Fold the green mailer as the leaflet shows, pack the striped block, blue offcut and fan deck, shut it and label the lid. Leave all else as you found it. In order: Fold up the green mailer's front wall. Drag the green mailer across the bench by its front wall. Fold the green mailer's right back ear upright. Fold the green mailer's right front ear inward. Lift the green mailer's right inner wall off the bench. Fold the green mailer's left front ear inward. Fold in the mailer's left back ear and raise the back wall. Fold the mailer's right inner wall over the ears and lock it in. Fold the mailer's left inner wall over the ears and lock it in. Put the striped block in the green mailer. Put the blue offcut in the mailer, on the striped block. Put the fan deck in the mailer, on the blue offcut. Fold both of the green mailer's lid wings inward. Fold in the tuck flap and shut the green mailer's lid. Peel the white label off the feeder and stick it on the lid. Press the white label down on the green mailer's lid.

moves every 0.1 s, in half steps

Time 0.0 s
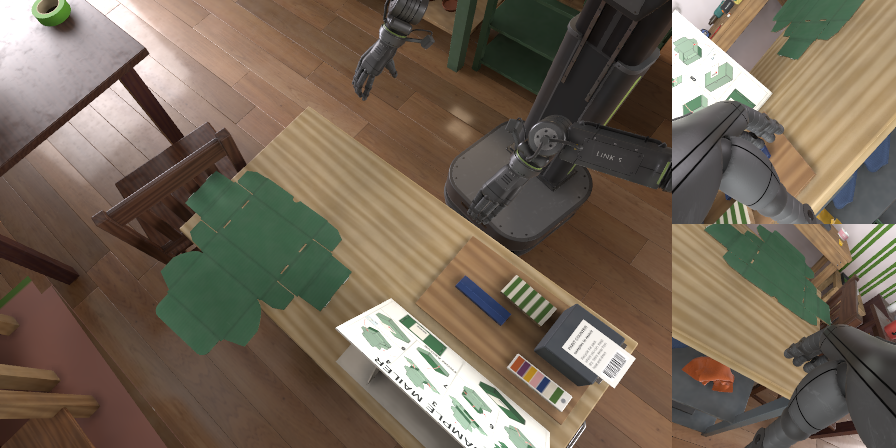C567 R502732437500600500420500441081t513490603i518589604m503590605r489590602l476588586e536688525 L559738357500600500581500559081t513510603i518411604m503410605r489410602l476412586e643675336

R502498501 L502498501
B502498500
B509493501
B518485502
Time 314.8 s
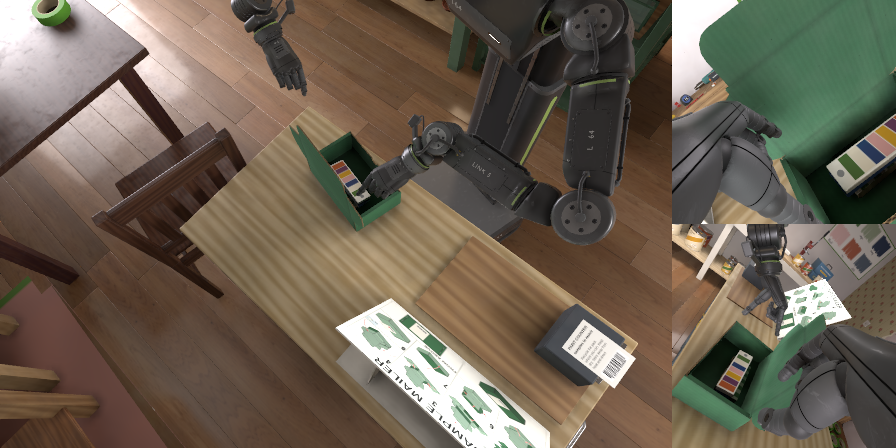C567 R456711423512597479550476417019t513518604i513561606m505536562r492534556l482533550e467674516 L498737369474596505587521545060t513510603i513413604m505463562r492466555l482467550e586692326

hold
R502498501
hold
hold
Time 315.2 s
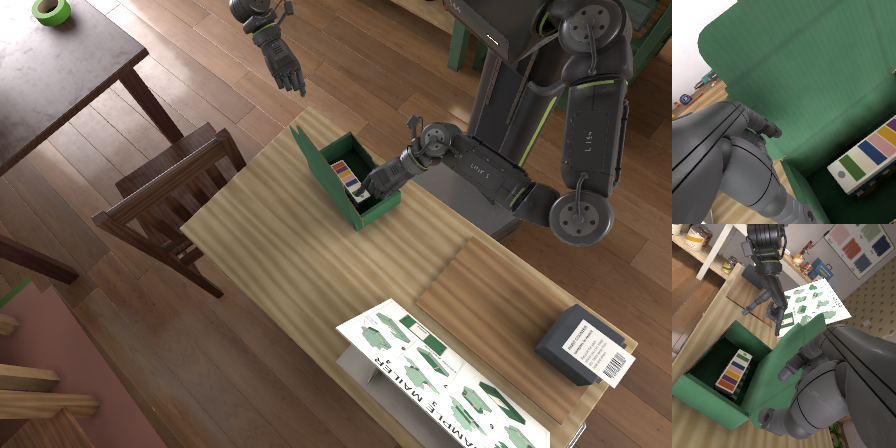C567 R455711422512597479549476416019t513518604i513561606m505536562r492534556l482533550e467674516 L498737369474596505587521545060t513510603i513413604m505463562r492466555l482467550e586692326

hold
hold
R498482485506520485500t500499500i500501500 L505500495507498496500t500496501i499504501
R493464471515540469500 L511500490517494492500t500490501i499510501
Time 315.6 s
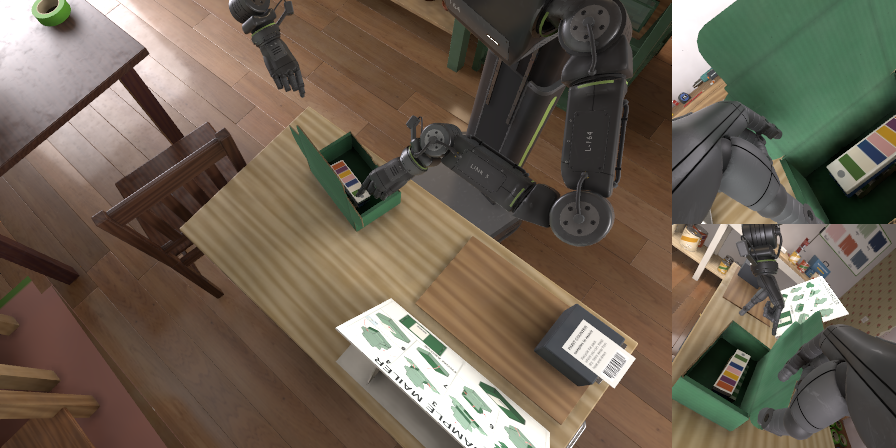C567 R455710421515597480544475413019t513517604i513561606m505536562r492534556l482533550e467674516 L498738369475597507587519546056t513508604i513416605m505463562r492466555l482467550e586691326

R490452460516554457500 L516502488522492489500t500488501i500512500
R491454458514556454500 L516506488522492489500t500487500i500508499
R492460459508554456500 L513510489519494491500t500488500
R494466461503550459500 L511512490519494493500t500488500i500506499
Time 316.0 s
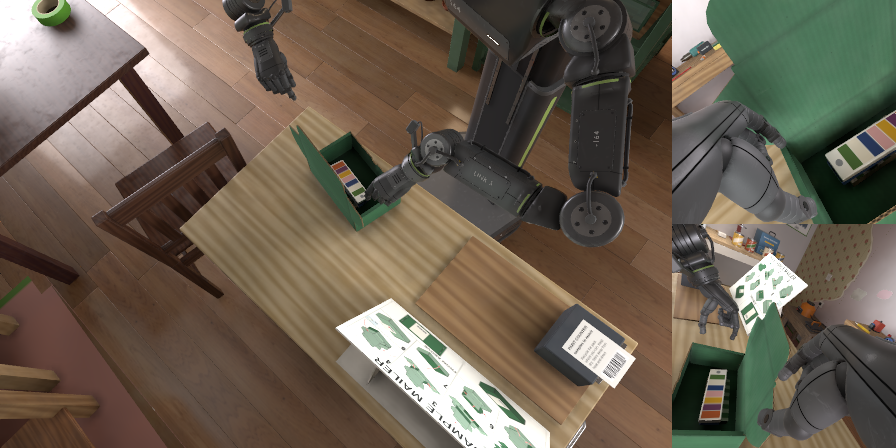C567 R453703414534592480507476403020t513517604i513562606m505536562r492534556l482533550e465673513 L500739367480596518585508551034t513492605i513427605m505463562r492466555l482467550e589689325

R495472464500544463500 L510514492516494494500t500488500i500511500
R497478464497540466500 L510514494514494495500t500490500i500512500
R499482465497534472500 L508516494509496496500t500498500i500504500
R501486465496528478500 L505518497t501486497i502515497m500500498r500500498l501500499
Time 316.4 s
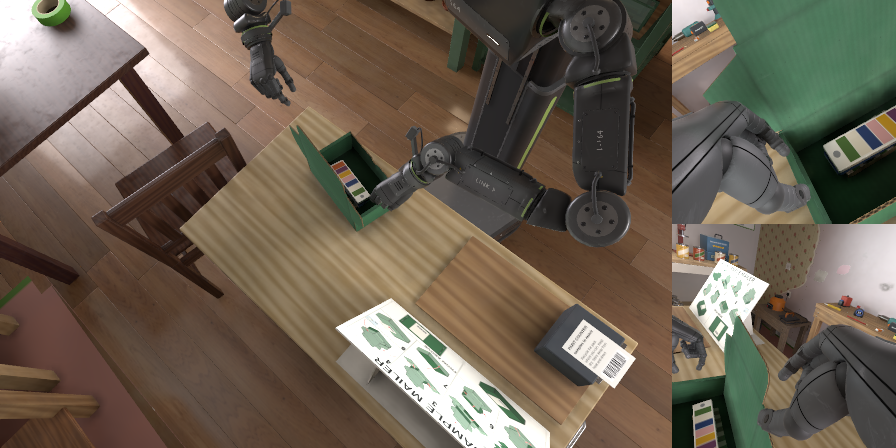C567 R453699407546584470480476405020t513517604i513562606m505536562r492534556l482533550e465673511 L502742366482595525584501554019t513483605i513438605m505463562r492466555l482467550e591689325

R502490468496520484500e493496486 L502524499502500499500t500498500i500503500m500500501r500501500l501500500
R504496468496512491500 L502530501t500493499i500508499m500500499r500501500
R506500469497506495500 L502534501t501483494i502517494m500500498r500500498l500500498
R508506469 L502534501t499503501i499497501m500500501r500500501l500500501
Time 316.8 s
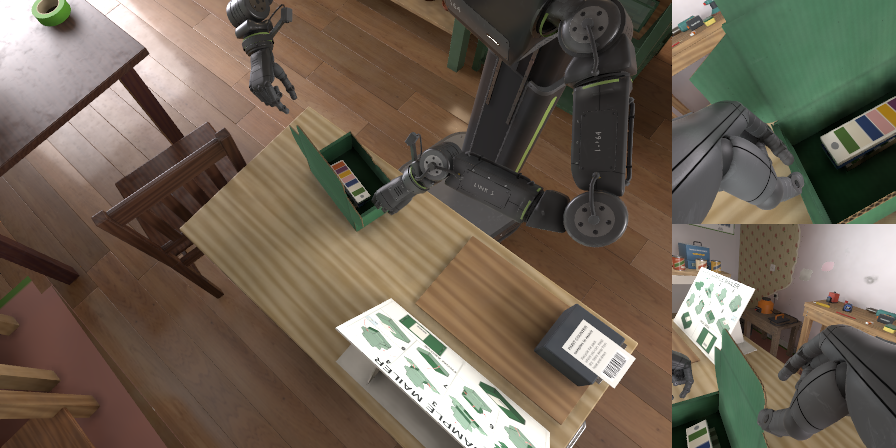C567 R453698401548580465472476407020t513517604i513562606m505536562r492534556l482533550e464673509 L502747366483595526584500554000t514468601i515454602m505463561r492466554l482467549e591691325

R508512469 L504528501m500500501l500500501
R508518471 L504522501t499512503
R510526472 L502516501
R509530473 L502516501
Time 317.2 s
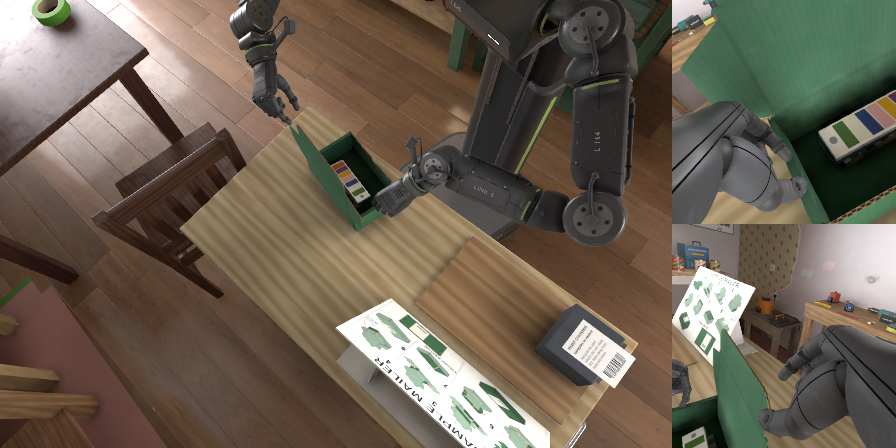C567 R455701396548580465472476407020t513517604i513562606m505536562r492534556l482533550e462674504 L502749366482595526584501554010t513476604i513444605m505463562r492467556l482467550e591692326

R507522481 L502516501t500505501i500496500
R503512488 Lt500506501i499495500
Lt499507501
Li498495501
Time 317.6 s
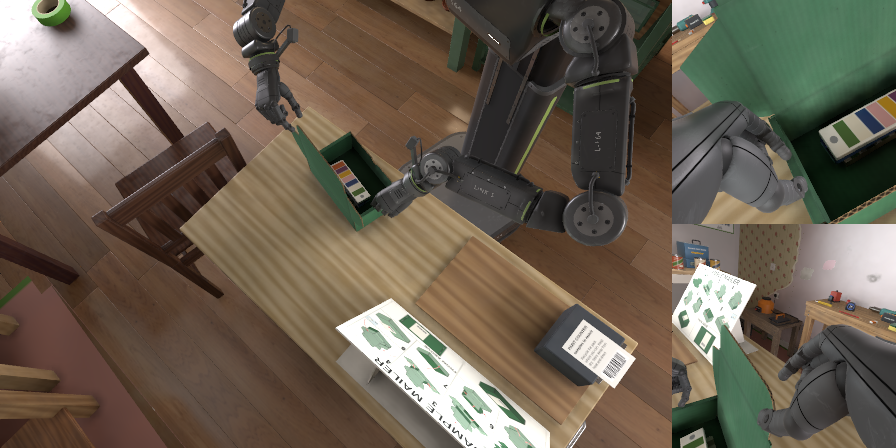C567 R455704394548580464472476407020t513517604i513562606m505536562r492534556l482533550e462676502 L502749366483595526584501554011t514477603i513444604m505463562r492467556l482467550e591692326

Lt498508501
Lt498509502i499494501
Lt498509502
R498498499 Li499493501
R497498497 Lt497510502
Lt496511502i498493502
R499500498 Lt496512502
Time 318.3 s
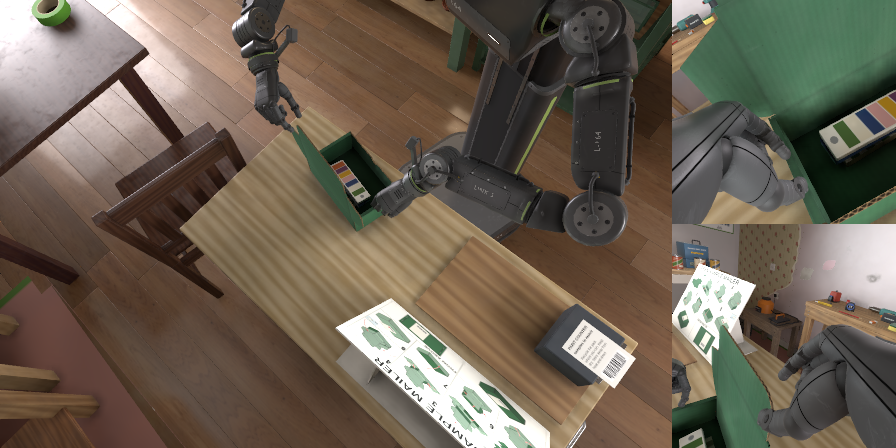C567 R455704394548580464472476407020t513517604i513562606m505536562r492534556l482533550e462676502 L502749366483595526584501554012t514477604i513442605m505463562r492467556l482467550e591692326

hold
Lt496512501i499493501
hold
R503506497 Li499493500
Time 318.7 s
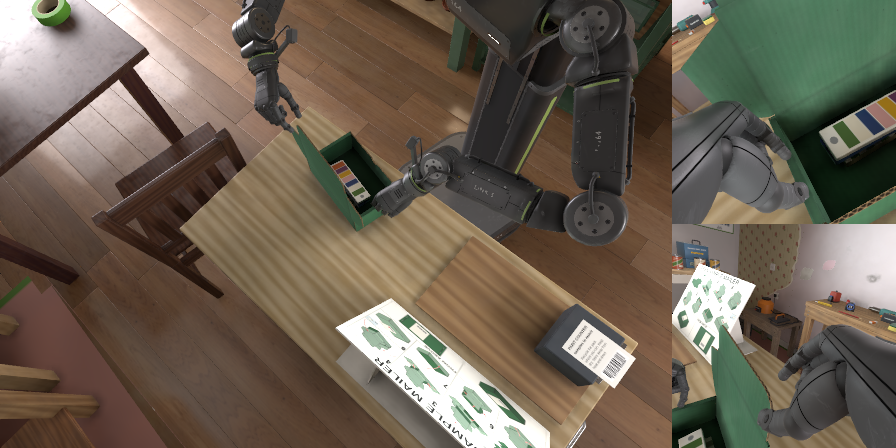C567 R455704394548580464472476407020t513517604i513562606m505536562r492534556l482533550e462676501 L502749366483595526584501554016t512481605i512442606m505464562r492467556l482467550e591692326

R511522489
R517536482
R520540479 Lt499504500i500497500
R518538480490494497500 Lt501490499i501508499r500499499l500500499
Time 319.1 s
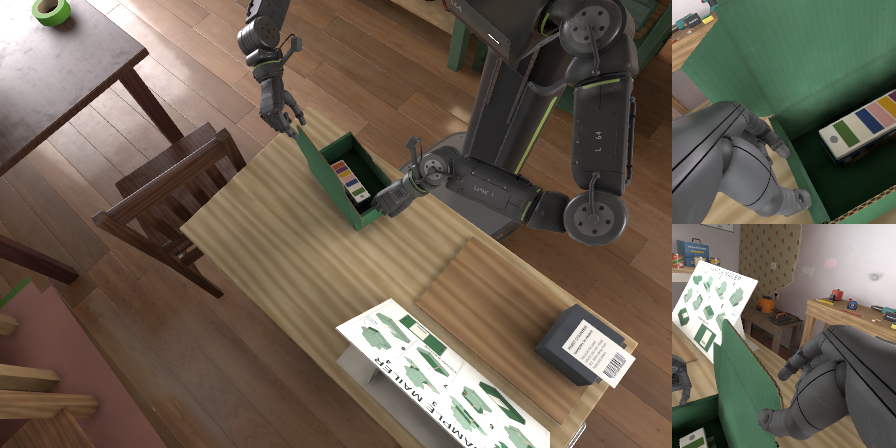C567 R457708391548580464472476407020t513517604i513562606m505536562r492534556l482533550e462678500 L502749365483595526584500554022t511487605i512440605m505464562r492467556l482467550e591692326

R512534485461478490500 Lt503477495i503519495m500500498r500500498l500500498
R506528491438464485500 Lt504465489i504530488m500500497r500500497
R499518498428458491500 Lt505462485i505527486l501500498
R497508503432460505500 Lt499510503i497483505m500500502r500500502l500500501
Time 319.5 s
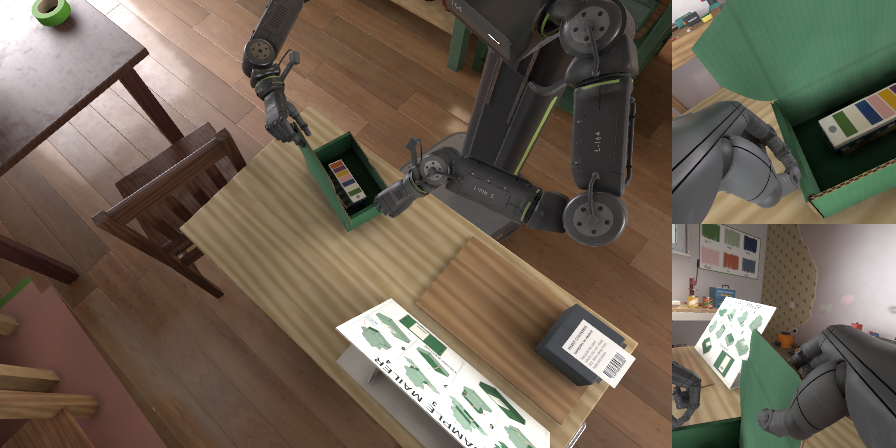C567 R459713389560566454485453413020t513517604i513562606m505536562r492534556l482533550e468694495 L502750366483595526584500554000t514466600i516460600m505463559r492466553l482467548e591692326

R505502505440462523500 Lt499516505i498482506r500500502
R514500508446468539500e517530467 Lt498516505i497484505m500500502
R524500513450478555500t499500500e514522493 Lt498518504i498487503m500500501
R526500517451488566500t498500500e516520519 Lt496516502i498491501
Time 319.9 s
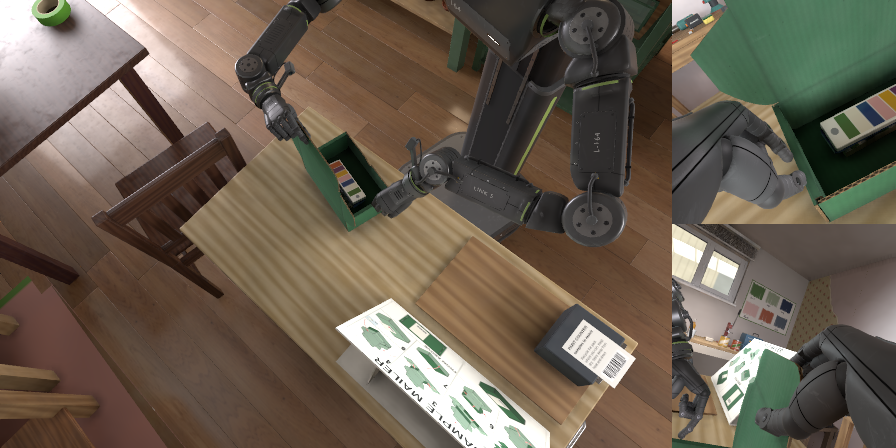C567 R460713389557560444513427433021t515516605i512563606m505536562r492534556l482533550e472701489 L502750365483595526584501554007t516473603i513444605m505464562r492467555l482467550e591692326

R526504519452496572500t497500500e521522530 Lt495516502i499496500
R524506519451498574500t496500500i502498499e525524531 Lt494516502i500501500
R523510516451498574500t496500500e528526528 Lt497504501
R523514516451498574500e529528524 Lt500494499
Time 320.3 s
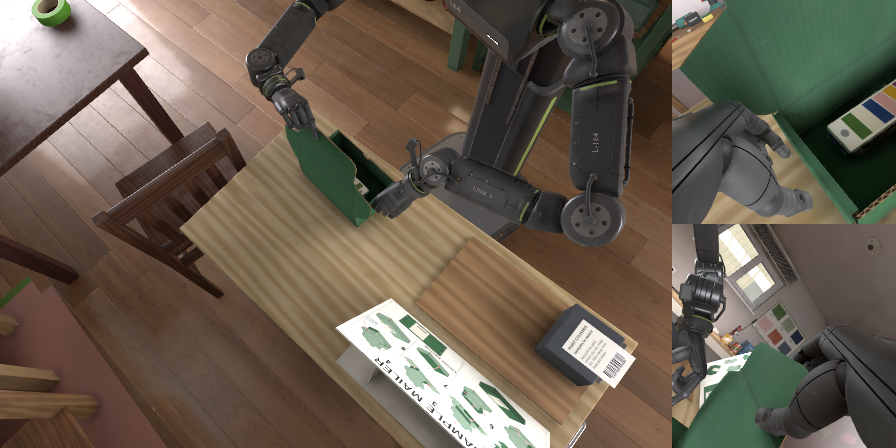C567 R463714392531561427546423455021t515517605i512563605m505536562r492534556l482533550e476705495 L502751366483595526584500554024t511488605i513441605m505464562r492467555l482467550e591693327

R521516514451498574500i501497500e532530521 Lt501492499
R516516510458498565500t493500499e529526514
R511512505472498544500t491499499e519516507
R502502501495500511500
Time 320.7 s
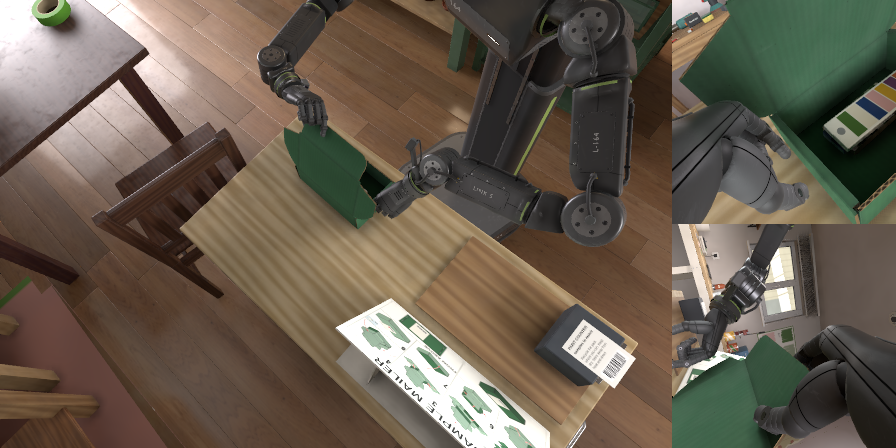C567 R466716393511549414573437474020t516517604i512563605m505536562r492534556l482533550e481710498 L502751366483595526584500554016t512481604i513441605m505464562r492467555l482467550e591693327

R491490494523500469500t491499499m500500501
R482482489542502437500i501499501
R481482487549508424500t497506499i501495499m500500499r500500499
R480486489549514426500t500512498i501489498m500500497r500500497l500500498e473472491
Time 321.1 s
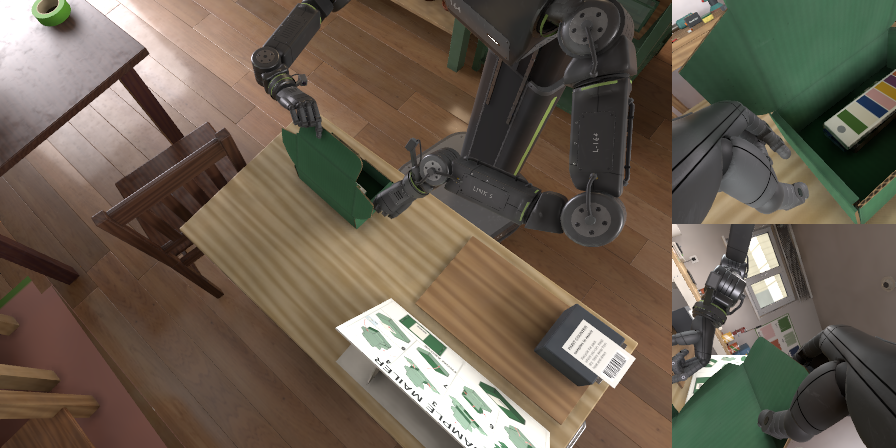C567 R464715392525559423554425460020t512516604i513561605m505537562r492534556l482533550e477707495 L502751366483595526584500554016t512481604i513441605m505464562r492467555l482467550e591693327

R484488490546520429500t501513498i501489498l501500498e477472500
R485488496542522437500t501506499i501495499m500500497
R492482506533526453500t500499500i500501500m500500497r500500498l501500498
R495474519524526473500t500496501i500503501r500500498
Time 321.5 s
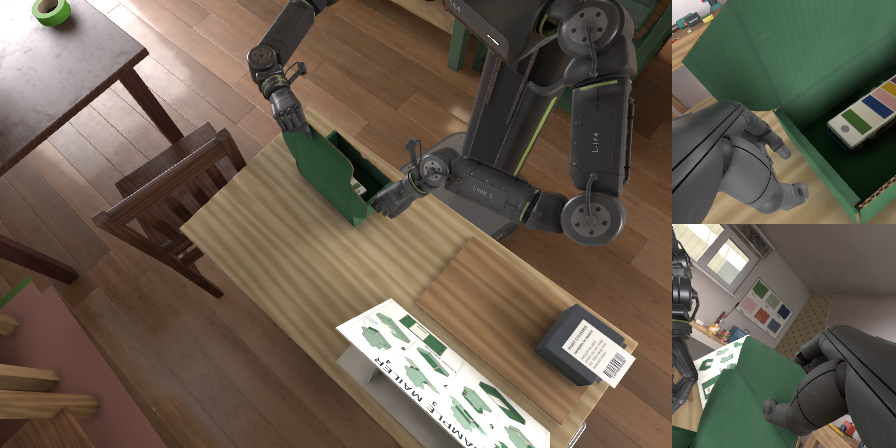C567 R461713391540564435518425436008t513525603i514554604m505537558r492534553l483533548e474702497 L502751366483595526584500554016t512481604i513441605m505464562r492467555l482467550e591693327

R500464531513518489500t499499501i499502501m500500498r500500498l500500498
R499454541t499493501i499507501m500500502r500500502l500500502
R499444551m500500503r500499503l500500502
R497446549
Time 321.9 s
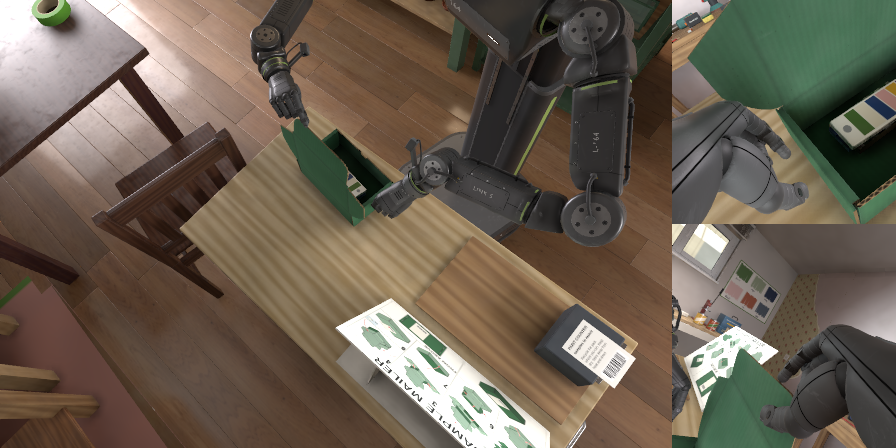C567 R461707396538567436509428431015t513520604i513560605m505536558r492534553l483533548e473697506 L502751366483595526584500554016t512481604i513441605m505464562r492467555l482467550e591693327

R499462535m500500504r500500502l500500502
hold
hold
hold
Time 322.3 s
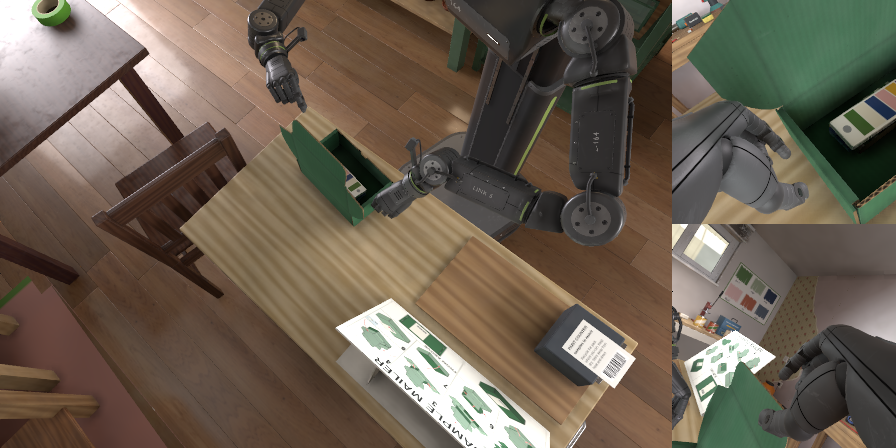C567 R460701402538566436509428431020t512517604i512562605m505536562r492533555l482533550e473695510 L502751366483595526584500554016t512481604i513441605m505464562r492467555l482467550e591693327

R493494504511506497500 L505478497t500502500i500498500
R485490508522510496500 L507460496t500504500i500495500
R478486511531514494500 L504456499498510499500e500470484
R478488511531514494500e475446508 L501468504494526498500
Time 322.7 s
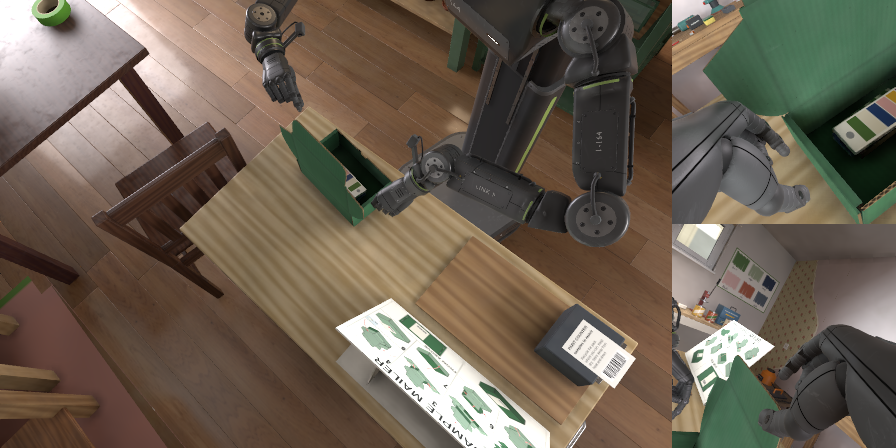C567 R458700403537572441504435424020t512517604i512562605m505536562r492533555l482533550e471690511 L502746365483595526585500553021t512484604i513437606m505464562r492467555l482467550e592690325

R481490507531512494500 L494480509488548497500
R482492506527512493500 L488486513482568497500
R486494505525512492500 L487490517477586500500
R487496503523512492500 L486492521476596504500
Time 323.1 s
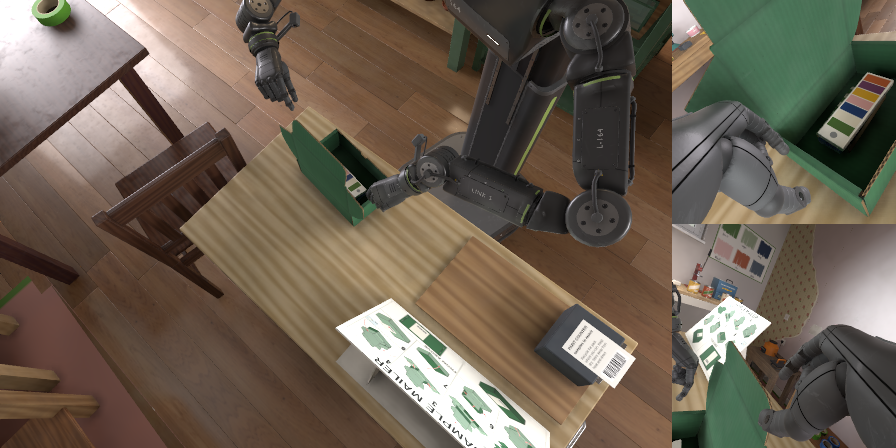C567 R454699404537579451495449414020t512517604i512563605m505536562r492533555l482533550e468682512 L501744367493598521598502521022t512485604i513436606m505464562r492467555l482467550e589684323

R489496501519510493500 L488494522477600508500e455440484
R490496499516508494500 L489496520480598511500
L490500516484596514500
R494498498507504498500 L489506510488592515500
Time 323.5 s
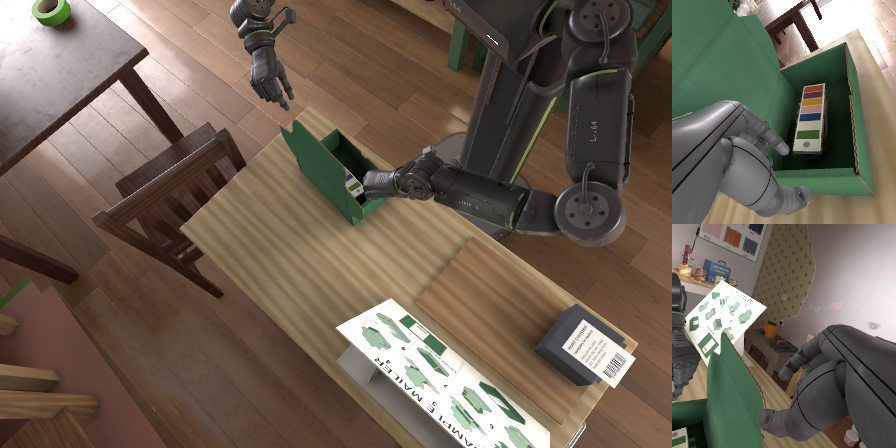C567 R452699404538582457489458410020t512517604i512563605m505536562r492533555l482533550e466679511 L499744370497599511592507463022t512485604i513436606m505464562r492467555l482467550e581674320

R499500498 L488514505491584516500
R499502496 L489520503494572515500
R502504492 L493524504499550512500
R503508488 L499526504
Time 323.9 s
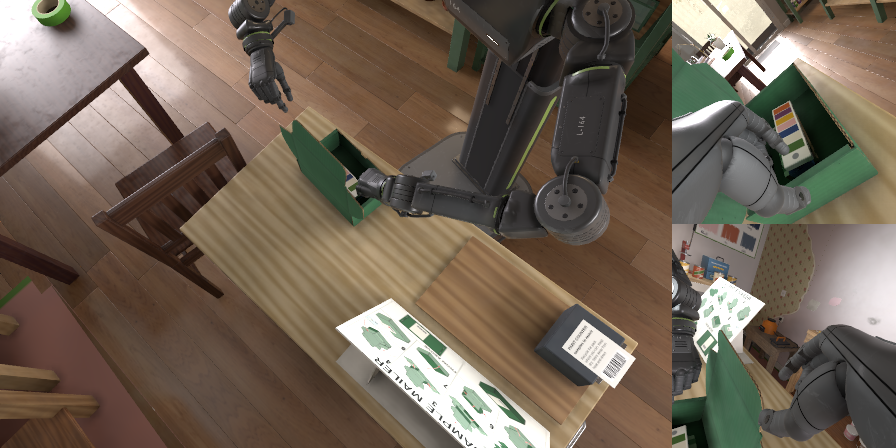C567 R452700403538583458488460409020t512517604i512563605m505536562r492533555l482533550e466679510 L497747371493599509567511427022t512485604i513436606m505464562r492467555l482467550e574672321

R506512485 L501528502
R509514484 L504532501
R511516482 L502534501
R513518481 L502536501
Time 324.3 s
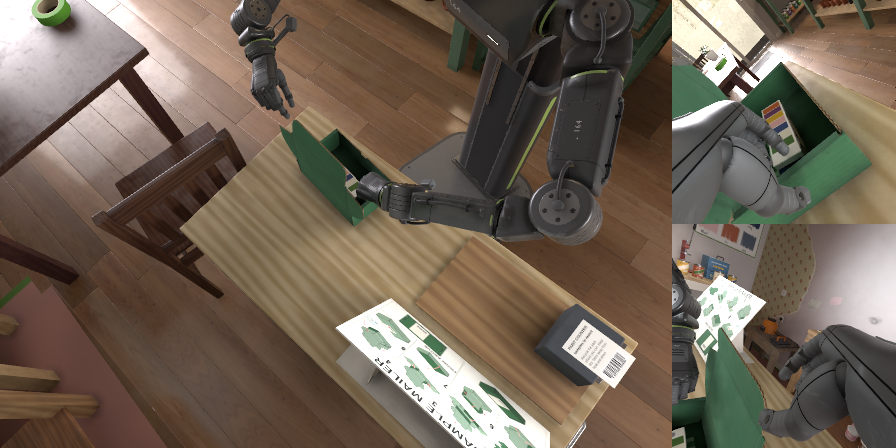C567 R453702400538582458488459409020t512517604i512563605m505536562r492533555l482533550e466681508 L497752371492599510564513424022t512485604i513436606m505464562r492467555l482467550e574677323

R512514487 L502528501
hold
hold
hold
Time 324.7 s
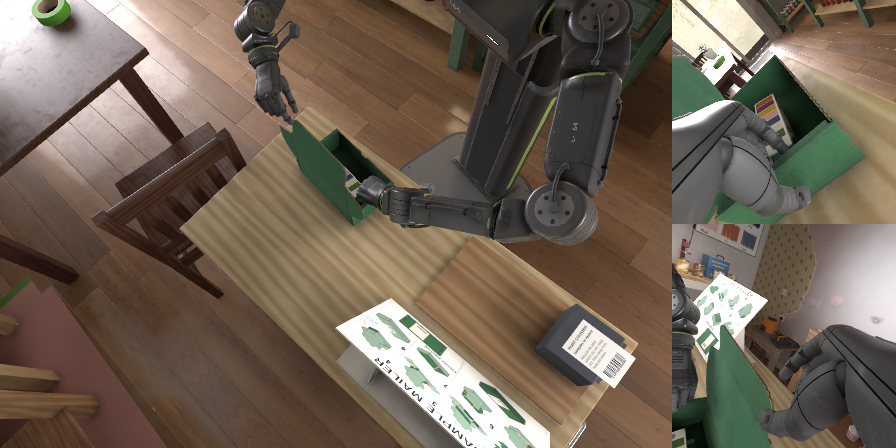C567 R454704399538583458488460409020t512517604i512563605m505536562r492533555l482533550e465682507 L497756371492599510564512424022t512485604i513436606m505464562r492467555l482467550e573679323

R502498501
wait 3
L499498502
hold
hold
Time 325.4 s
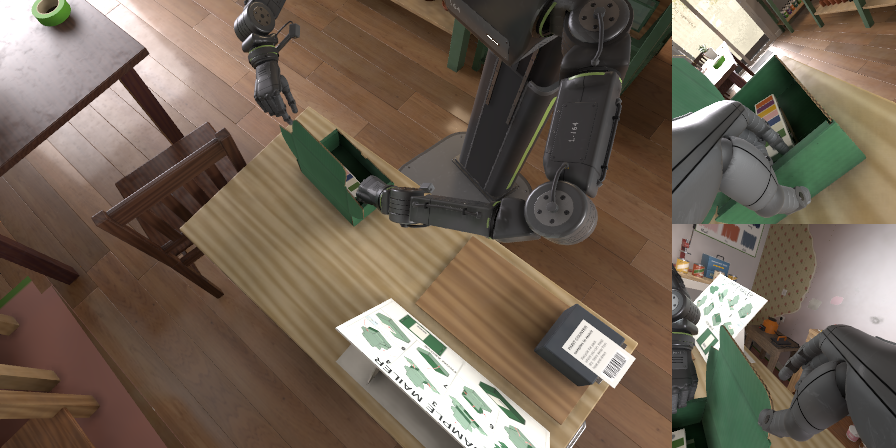C567 R454704398538583458488459409020t512517604i512563605m505536562r492533555l482533550e465682507 L496756371492599510564512424022t512485604i513436606m505464562r492467555l482467550e573679323

hold
R505506495 L504498501t500497500i500502500
R509514490501500502500 L506500502t500494500i500506500
R512520485501500504500 L506502502498500501500
R512522485 L506504502t500495500i500506500
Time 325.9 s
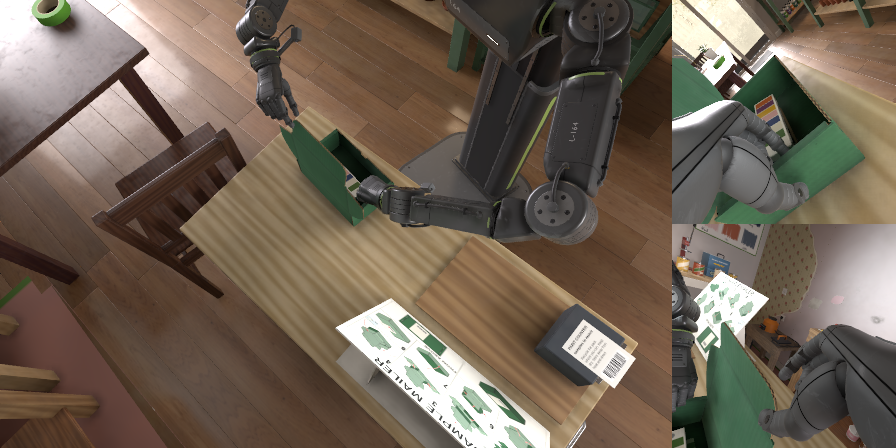C567 R455706397537583458488460409020t512517604i512563605m505536562r492533555l482533550e465682506 L497756371492599509564512424015t512480604i513441606m505464562r492467555l482467550e573679323

R512522487 L504504501t500496500i500506500
R510520486498500501500 L504504501t500496500i500506500
R510518486 L502508501t500496500i500506500
R508518486494496500500 L502514501t500496500i500506500
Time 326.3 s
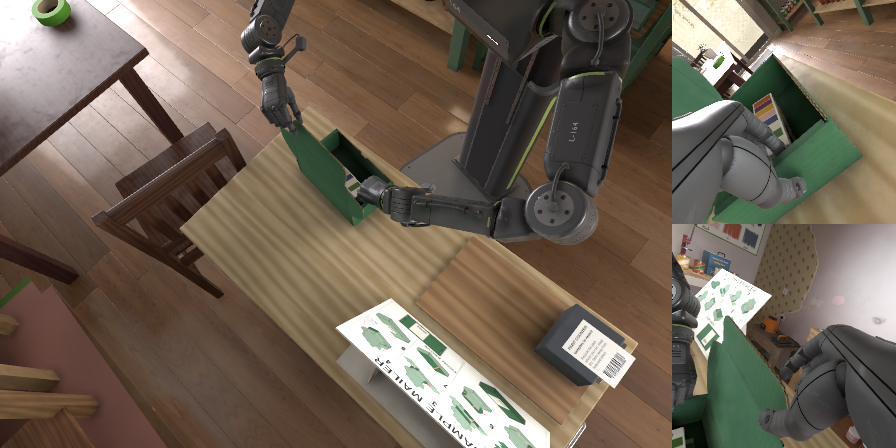C567 R456710394536583458489459410020t512517604i512563605m505536562r492533555l482533550e466685504 L497757371492599509564512424007t512475605i513448606m505463561r492467555l482467550e573680323

R506522487473474493500 L504522501t500496500i501506500
R503524488450454485500 L504528501t500500499i501507500
R500518494439444488500 L504528499t500500499i501506500
R499510498440446500500 Lt501494499i501505498
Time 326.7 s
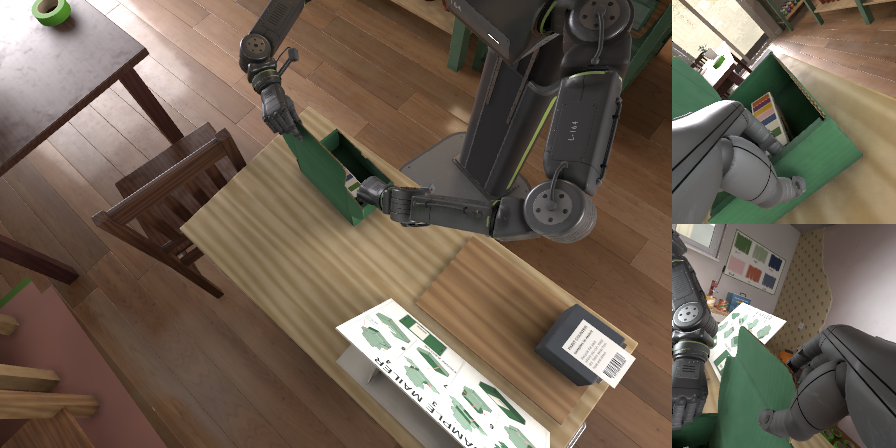C567 R457713393550571450504441420020t512517604i512563605m505536562r492533555l482533550e469696495 L496758372491599508564512424005t512476604i514455606m505462556r492467555l482467550e573681324

R504504501445452519500e508528430 Lt502482495i503514493m500501504r500499499l500500499
R510502503450460532500 L507522498t504469487i505524485m500501503r500500497l501500498
R514500508455472544500 Lt505463481i504529479m500501501
R517504513458486547500i500499500 Lm500501500r500500498l501500498
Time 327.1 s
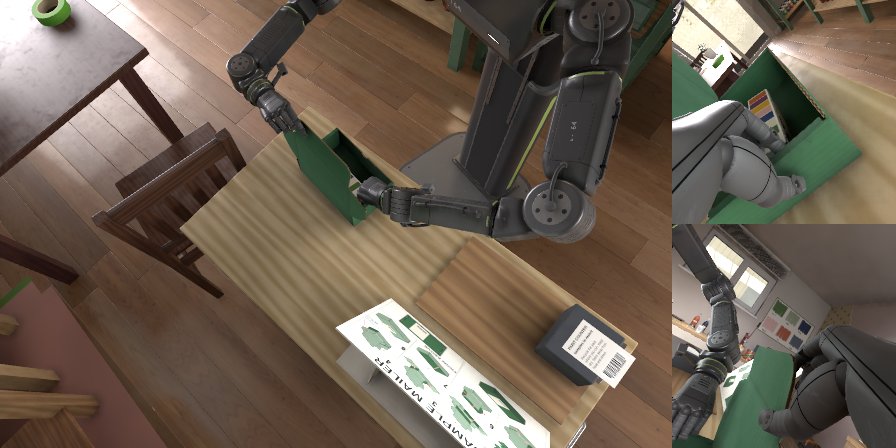C567 R458713393554562443532422446020t512517604i512563605m505536562r492533555l482533550e471700486 L496758371491599508564512424002t513474604i516459604m505461554r492466553l482467548e572681324

R517506515460496549500 Lr500500498l500500498
R515508512460498549500 Lm500502500r500500498
R514510510460500549500i501498500 Lr500500498l500500498
R514512508460498547500i501497500
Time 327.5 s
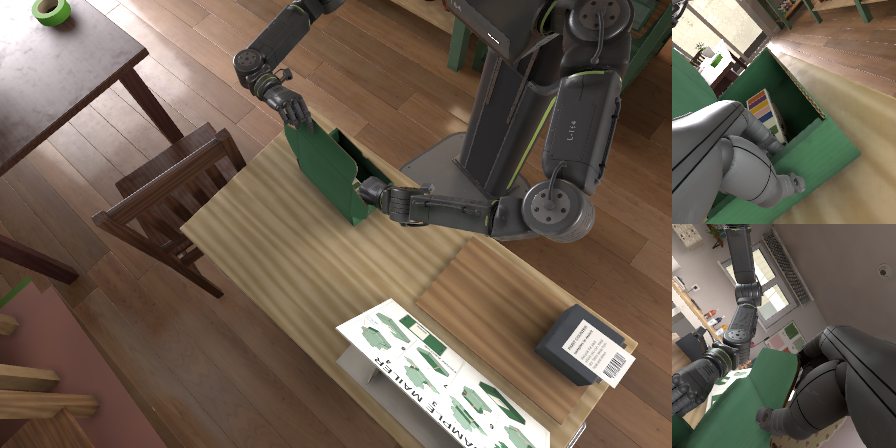C567 R460714395537560429555424465021t515517604i512564605m505536562r492533555l482533550e474704490 L496759371492599508564511424002t512474604i515459604m505460553r492466551l482467546e572681324

R513514506460500547500t497499501e517518521 Lm500502500r500500498l500499498
R513516506460498547500t495499501i502496500
R512518503460500549500
R510518503462500548500t493498500 Lr500499499l500499499
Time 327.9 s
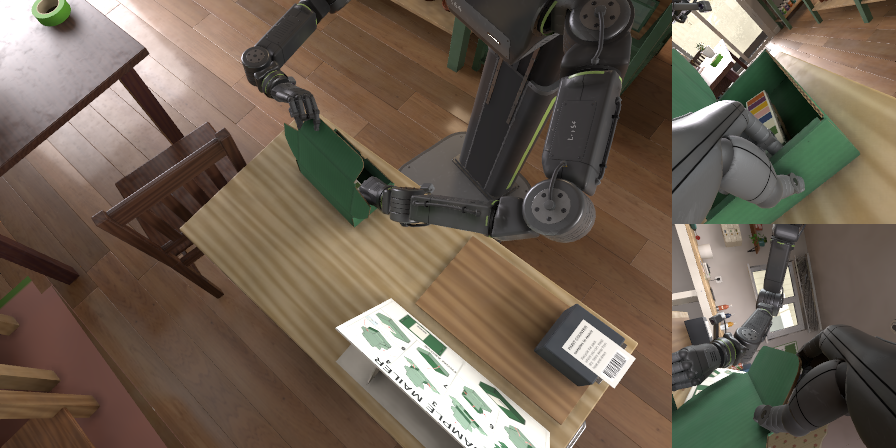C567 R462716397522549416575436482020t517518605i512564605m505536562r492533555l482533550e477708494 L496759371492599508564511424002t512474604i515459604m505461552r492466549l482466544e572681324

R506514500474500535500t492498500i502495500
R503506495493498512500t491497499
R495494488523498475500
R486484482548500443500t491497499i502496500e469470475 Lr499499499
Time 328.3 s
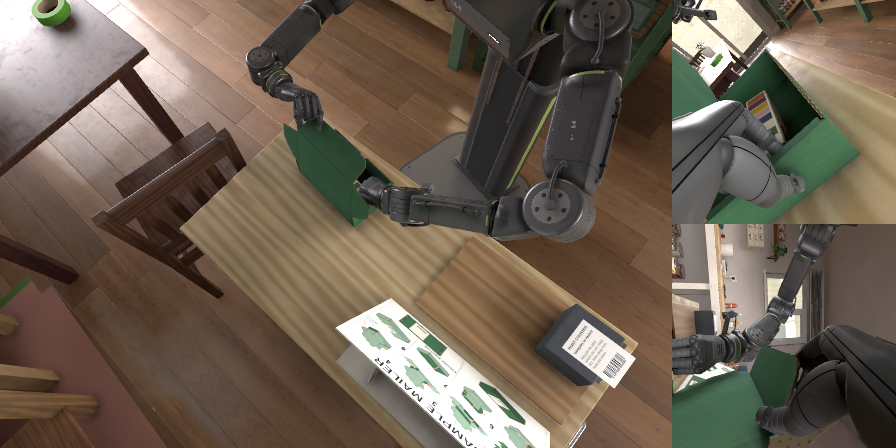C567 R462717397517545412581443487019t514517605i512562606m505536562r492533555l482533550e479709494 L496759371492599508564511424002t512474604i515459604m505461552r492466548l482465543e572681324

R483480479561504427500t492497499i502496499
R482482481558508429500
R484486483552512435500
R485486488550514439500i501499500
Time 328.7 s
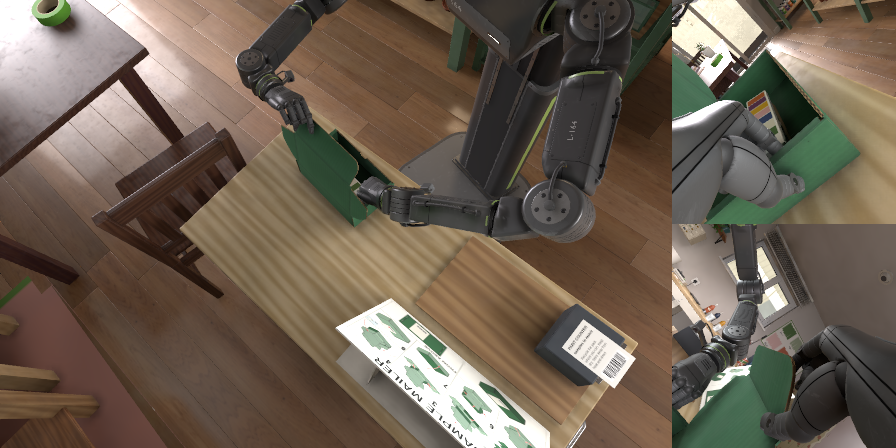C567 R460715394537560429551423461021t509515604i513560605m505536562r492533555l482533550e474704490 L496759371492599508564511424002t512474604i515459604m505461552r491465547l482465543e572681324

R486482496547524446500t498499500e485476525
R490476508543532456500t500500501i501500500
R490466522530528473500t503501501i500501501
R491458533516516486500t505502500i499502500
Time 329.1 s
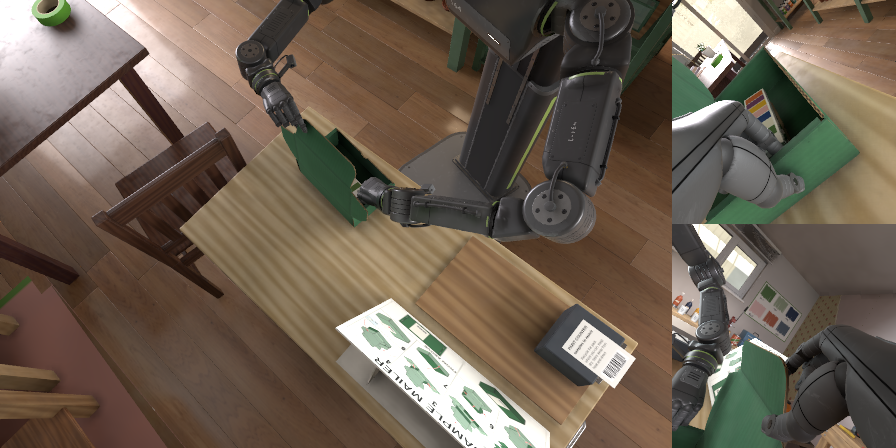C567 R458711395545566439521426436021t508515605i514560605m505536562r492533555l482533550e472700496 L497759371492599508564511424002t512474604i515459604m505461552r491465547l482465543e572681324

R490448545t504502500
R491444549i499501500
R494458538
R497478520t501500500
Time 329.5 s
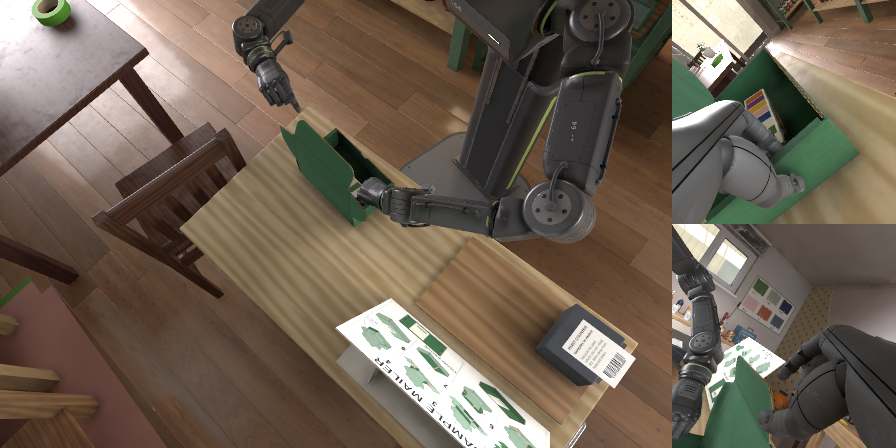C567 R456702403544566440518427434020t512517604i513562605m505536562r492533555l482533550e471696504 L497759371492599508564511424002t512474604i515459604m505461552r491465547l482465543e572681324

hold
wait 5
R501502498
hold
hold
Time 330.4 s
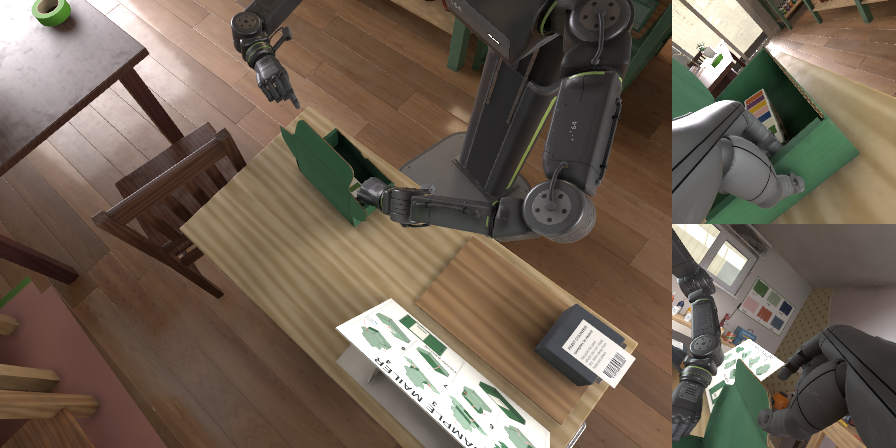C567 R456702404545566440518427434020t513516604i513562605m505536562r492533555l482533550e471695505 L497759371492599508564511424002t512474604i515459604m505461552r491465547l482465543e572681324

hold
Rt500503500i500497500 L504512499t504472488i505522486m500501501r500499500
Rt500505499i500495499 L504506499t501490497i501508496m500500501
Rt501517496i502484496m500500498r499501498l500500498 L504502499502498501500t500501500i500499500r500501500
Rt500503499i500496499m500501500r499500500l499500500 L504498499502498501500t500501500i500499500r500501500e501494498
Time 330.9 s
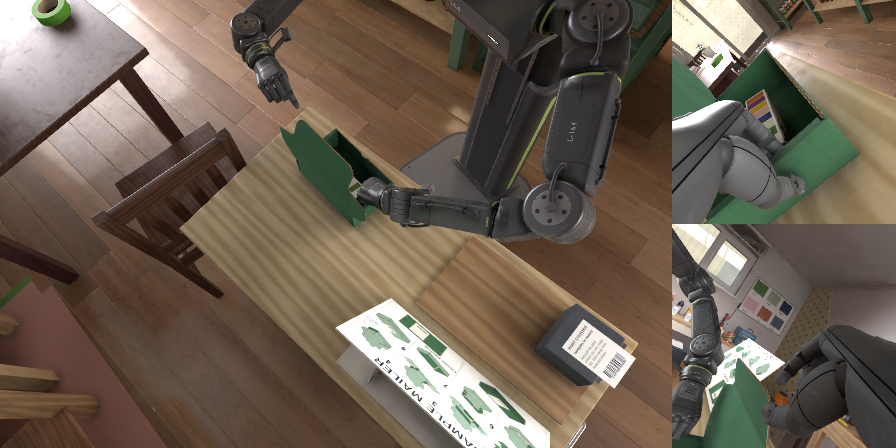C567 R456702404545566440518427434005t513526603i514552603m505536561r492534554l482533549e471695505 L497758371492599508564511424005t512476604i514457604m505460552r491465547l482465543e573681324

Rt501512497i501488497m500500498r500500499l500500499 L504496499t500502500i500499500
Rt499493502i498508502m500500501r500500501l500500501 L506494500t500502500i500498500
L504492501t501504500i500492500m500502502r500500501l500500501
Ri499509502 L504488501t501507500i499485500m500501503l500501503
